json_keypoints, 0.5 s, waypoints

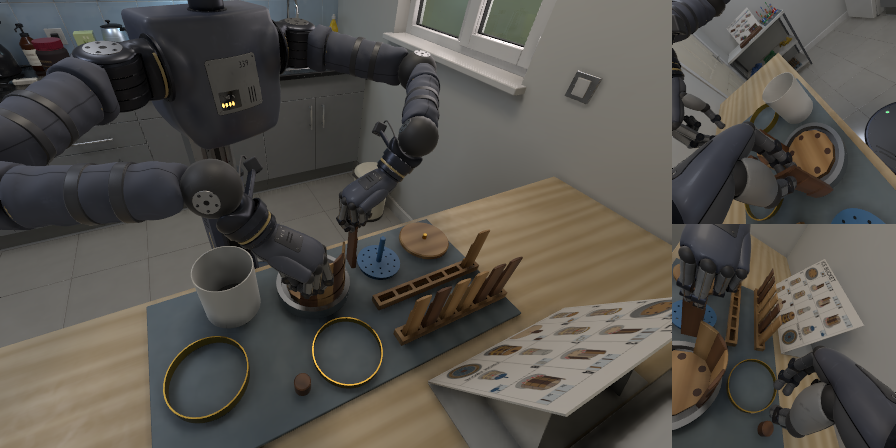R 551 -182 1101, 0 0 -100, 77 64 0, 18, tips 15 31 125, 24 63 126, 7 63 125, -10 40 66, -21 39 60. L 490 18 1074, -1 -3 -100, 35 94 -3, 3, tips 15 -37 124, 24 -54 126, 6 -55 125, -10 -42 56, -22 -41 51. Base. Camera 802 -388 1530, -50 55 -67, 72 70 5
{"right": {"points": [551.1, -182.1, 1221.1, 536.6, -194.1, 1101.1, 565.6, -170.1, 1101.1], "thumb": [14.5, 30.5, 124.6], "index": [23.5, 63.1, 125.5], "middle": [6.6, 63.3, 125.5], "ring": [-9.6, 40.1, 65.9], "little": [-21.0, 39.1, 59.7]}, "left": {"points": [491.1, 21.4, 1193.6, 493.9, 28.9, 1073.3, 486.0, 7.5, 1073.9], "thumb": [14.6, -36.8, 124.2], "index": [23.6, -53.7, 125.8], "middle": [6.2, -55.4, 125.2], "ring": [-10.2, -41.9, 56.3], "little": [-21.6, -41.1, 51.1]}, "base": [0.0, 0.0, 0.000]}

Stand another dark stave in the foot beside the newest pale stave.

{"right": {"points": [551.1, -181.4, 1221.5, 536.8, -193.5, 1101.5, 565.7, -169.5, 1101.5], "thumb": [14.6, 30.8, 124.6], "index": [23.5, 62.4, 125.5], "middle": [6.6, 63.4, 125.5], "little": [-21.1, 39.4, 59.3]}, "left": {"points": [488.2, 18.8, 1190.7, 490.1, 24.6, 1070.5, 483.1, 5.9, 1071.1], "thumb": [15.6, -46.4, 121.2], "index": [22.3, -48.0, 123.8], "middle": [5.9, -51.5, 123.4], "ring": [-10.5, -42.1, 56.2], "little": [-20.8, -40.3, 51.5]}, "base": [0.1, 0.0, 0.000]}
